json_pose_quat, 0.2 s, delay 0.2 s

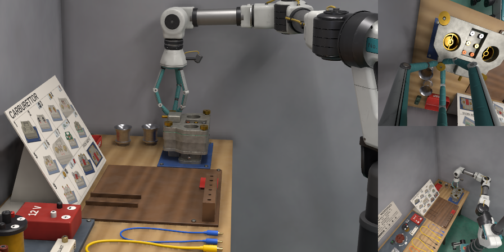R 181 -760 120, 0 0 -100, 73 68 0, 21, tips 0 -17 199, 16 2 199, -11 13 199. Base. Camera 1109 966 644, -48 -83 -28, -87 49 2
{"arm": {"position": [0.181, -0.760, 0.120], "rotation": [0.000, -0.399, -0.917, 0.001], "gripper": 0.021, "thumb": [0.000, -0.017, 0.199], "index": [0.016, 0.002, 0.199], "middle": [-0.011, 0.013, 0.199]}, "base": [0.000, 0.000, 0.000]}

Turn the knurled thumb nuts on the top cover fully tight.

{"arm": {"position": [0.185, -0.755, 0.141], "rotation": [0.001, -0.365, -0.931, 0.001], "gripper": 0.027, "thumb": [0.000, -0.020, 0.199], "index": [0.019, 0.004, 0.199], "middle": [-0.015, 0.015, 0.199]}}
